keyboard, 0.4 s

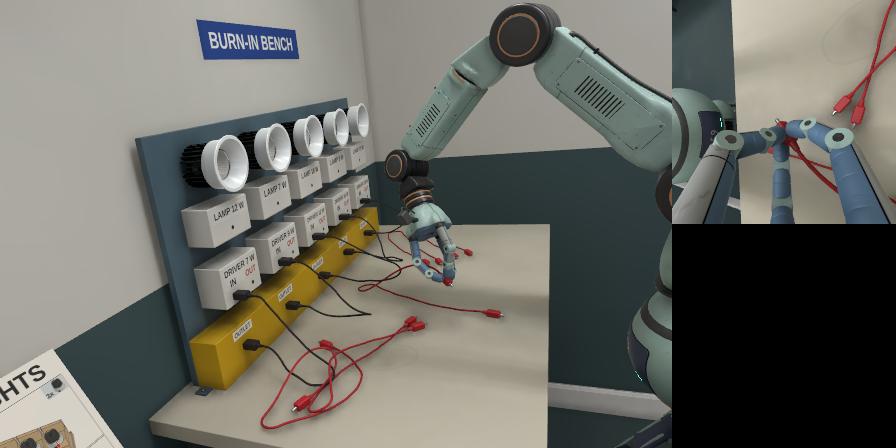R 172 389 921, 16 80 -57, -40 59 71, 5, tips 0 -6 143, 12 4 145, -11 3 146. Base. Camera 1298, -3 27 96, 99 13 0

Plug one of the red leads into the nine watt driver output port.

> a45 r16 w18 k2 e31 j4 z11 thumb 0 -1 0 index -1 0 -1
